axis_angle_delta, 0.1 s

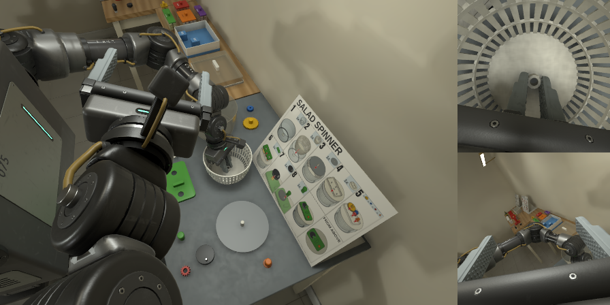R 387 -53 603, 27 96 -7, 91 -28 -31, 110. L 525 140 17, 16 -20 -97, -77 -64 0, 17. Camera 395 -358 818, 16 56 -81, 96 -29 -2

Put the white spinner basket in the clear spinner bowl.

right position: 0.0 0.0 0.0
left position: 0.0 0.0 1.4; rotation: -0.61 0.64 -0.47 0.2; gripper: 0.0
